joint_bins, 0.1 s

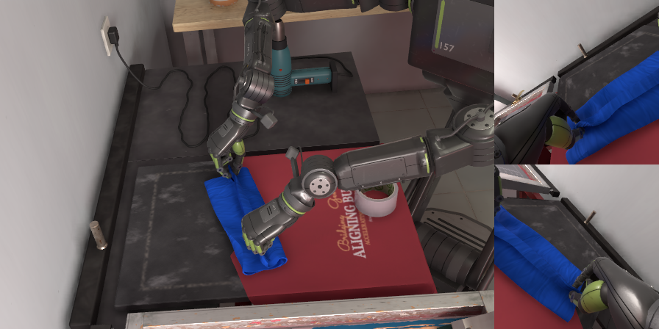R joints 69 64 -86 103 45 -63 76, 514 -341 32, -3 8 -100, 91 -40 -6, 0, tips 16 40 123, 16 57 124, 7 45 63, -10 43 56, -22 42 51. L joints 76 -9 -92 37 -110 38 -159, 643 -134 33, 5 -8 -100, -84 54 -8, 0, tips 16 -38 124, 16 -57 125, 7 -45 63, -10 -43 56, -22 -42 51. Torso joints 396. Camera 1164 428 946, -50 -55 -66, -68 72 -8

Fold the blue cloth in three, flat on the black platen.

127 128 129 127 127 131 129 0 128 126 129 128 128 128 128 128 129 128 128 128 128 128 128 128 128 128 129 126 126 132 0 128 130 128 128 126 129 128 128 128 128 128 128 128 128 128 128
